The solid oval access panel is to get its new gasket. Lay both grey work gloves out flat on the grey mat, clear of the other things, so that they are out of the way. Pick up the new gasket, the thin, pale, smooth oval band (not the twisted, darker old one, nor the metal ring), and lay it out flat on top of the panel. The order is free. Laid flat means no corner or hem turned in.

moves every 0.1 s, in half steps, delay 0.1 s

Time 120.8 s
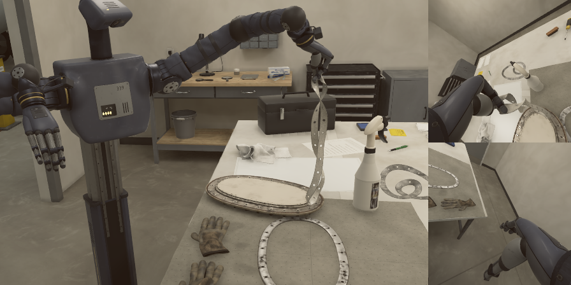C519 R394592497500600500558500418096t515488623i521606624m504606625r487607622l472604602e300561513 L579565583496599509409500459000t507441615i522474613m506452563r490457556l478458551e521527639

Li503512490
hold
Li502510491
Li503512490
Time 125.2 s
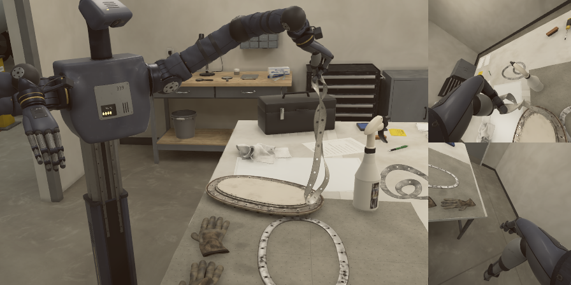C519 R394592497500600500558500418096t515488623i521606624m504606625r487607622l472604602e300561513 L579565583496599509409500459000t507441615i522475612m506452563r490457556l478458551e521527639

Li502510491
Li503512490
hold
Li502510491
Li503512490
hold
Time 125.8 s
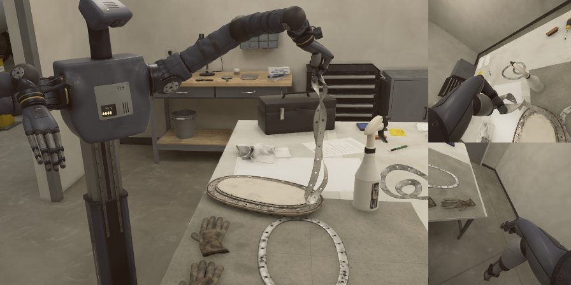C519 R394592497500600500558500418096t515488623i521606624m504606625r487607622l472604602e300561513 L579565583496599509409500459000t507441615i522474613m506452563r490457556l478458551e521527639

Li502510491
Li503512490
hold
Li502510491
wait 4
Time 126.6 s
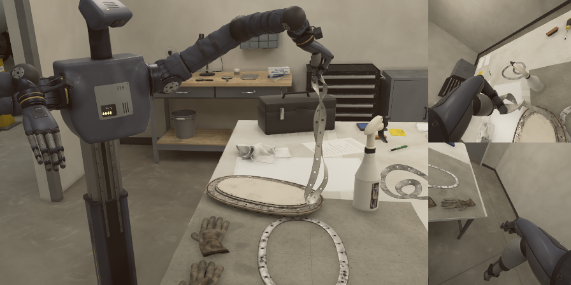C519 R394592497500600500558500418096t515488623i521606624m504606625r487607622l472604602e300561513 L579565583496599509409500459000t507441615i522476612m506452563r490457556l478458551e521527639

Li502509492
hold
hold
hold
hold
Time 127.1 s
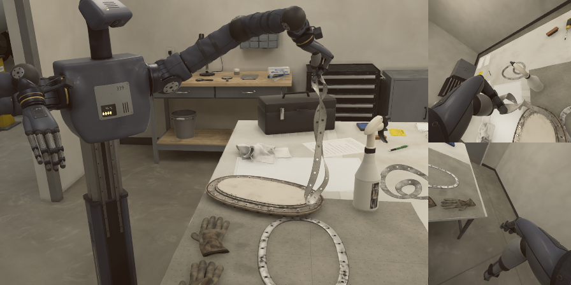C519 R394592497500600500558500418096t515488623i521606624m504606625r487607622l472604602e300561513 L579565583496599509409500459000t507441615i522476611m506452563r490457556l478458551e521527639

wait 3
L485504499503492501500
L470512498505484502500
L461516497507480506500
L457520499507478508500
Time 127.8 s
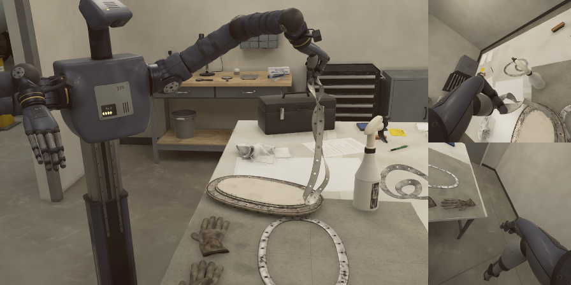C519 R394592497500600500558500418096t515488623i521606624m504606625r487607622l472604602e300561513 L574567582492599512413499450000t507441615i522476611m506452563r490457556l478458551e521526637

L454522502507476508500
L453526505505476509500e495490487
L456530508502476510500e492486490
L457532511500474511500e492488496
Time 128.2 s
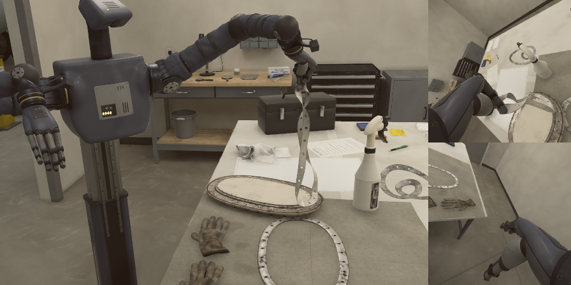C519 R394592497500600500558500418096t515488623i521606624m504606625r487607622l472604602e300561513 L564573583484598513424496435000t507441615i522476611m506452563r490457556l478458551e520524635

L461536515498476511500e498498507
L466538519495478510500e502502516
L475542524493482509500e501502527
L481544528489484506500i502509493e501500536
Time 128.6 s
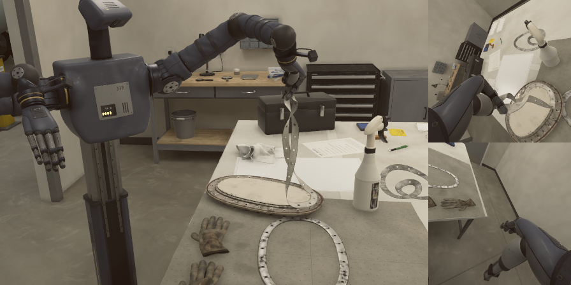C519 R393592496500600500558500418096t515488623i521606624m504606625r487607622l472604602e300561513 L556581587476597506436489424000t507441615i522476611m506452563r490457556l478458551e520524638

L486546533489488504500e499502543
L489546534488490502500
L491546533487492499500i502511490
L493546534488494496500
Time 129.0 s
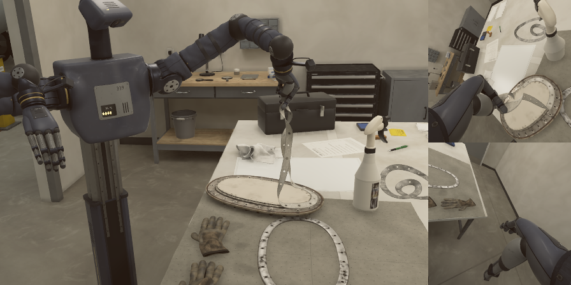C519 R393592497500600500558500418096t515488623i521606624m504606625r487607622l472604602e300561513 L553592593475597495442481421000t507441615i522475613m506452563r490457556l478458551e520527649

L491546533489496493500
L486546531491496493500i502509492
L481544528492498490500
L477544525494498489500
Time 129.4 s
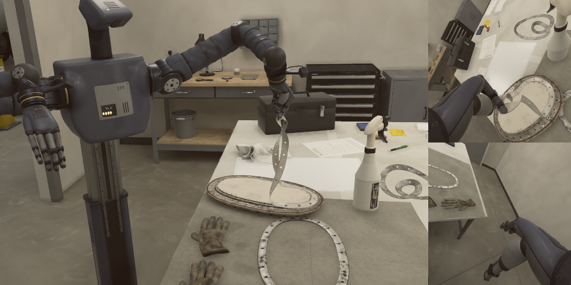C519 R394592497500600500558500418096t515488623i521606624m504606625r487607622l472604602e300561513 L551602600481597487443478421000t507441615i522476611m506452563r490457556l478458551e521534661

L475544524494500489500
L475544524493502488500i502509493
L472546523493506488500
L472546523494510489500
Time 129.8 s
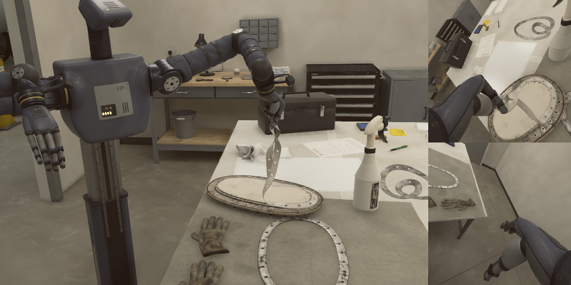C519 R393592497500600500558500418096t515488623i521606624m504606625r487607622l472604602e300561513 L545612605489598482440480423000t507441615i522474613m506452563r490457556l478458551e521543671

L476542522493514492500i502511490e497598555
L479540518490516495500e490656559
L481538513487522499500e474698546
L485538512485526501500i502509492e456682536
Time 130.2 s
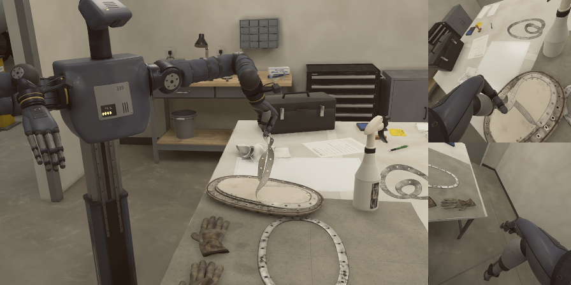C519 R393592497500600500558500418096t515488623i521606624m504606625r487607622l472604602e300561513 L540620608490597476429476434000t507441615i522476611m506452563r490457556l478458551e518575682

L490536519487526505500i502509493e445620537
L492532518488528509500e447572536
L493528515488530509500e453544534
L493526515489530510500i502511490e456534531
